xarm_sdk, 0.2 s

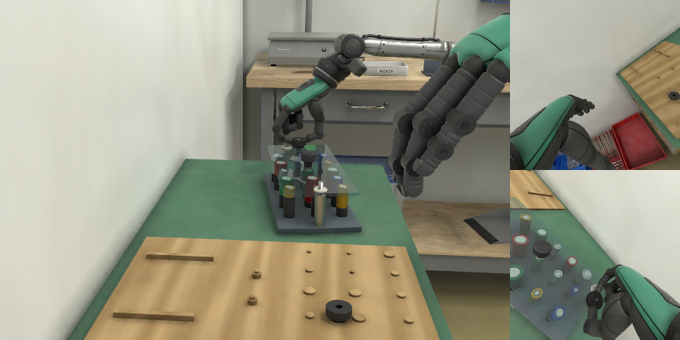R 527 -479 898, 0 -1 -100, 98 22 0, 15, tips 17 25 107, 17 67 108, 7 44 63, -9 41 57, -21 41 51. L 440 295 1094, 0 1 -100, -100 1 0, 96, tips 15 12 123, 21 -106 124, 4 -106 125, -13 -107 122, -28 -104 102. Base. Camera 603 702 1227, 1 -95 -31, -100 -1 1
right.set_servo_cartesian([526.9, -479.4, 898.1, -179.8, 0.8, 102.8])
right.set_gripper_position(135)
right.move_thumb(16.7, 25.2, 106.5)
right.move_index(17.1, 67.2, 108.1)
right.move_middle(6.6, 43.7, 63.4)
right.move_ring(-9.4, 40.6, 56.9)
right.move_little(-21.4, 40.5, 51.4)
left.set_servo_cartesian([440.4, 294.9, 1094.1, 179.8, 0.4, -90.4])
left.set_gripper_position(850)
left.move_thumb(15.1, 12.0, 123.1)
left.move_index(21.1, -105.7, 124.2)
left.move_middle(4.0, -106.2, 125.3)
left.move_ring(-12.5, -106.9, 121.5)
left.move_little(-28.1, -104.4, 102.2)
base.move(0.0, 0.0, 0.0)

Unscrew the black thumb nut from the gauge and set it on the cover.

right.set_servo_cartesian([526.1, -479.5, 897.7, -179.8, 0.8, 95.5])
right.set_gripper_position(5)
right.move_thumb(18.0, 41.6, 100.0)
right.move_index(20.4, 50.0, 99.3)
right.move_middle(6.6, 44.8, 62.7)
right.move_ring(-10.0, 41.7, 56.4)
right.move_little(-21.4, 41.5, 50.5)
left.set_servo_cartesian([440.6, 294.9, 1094.0, 179.8, 0.4, -90.4])
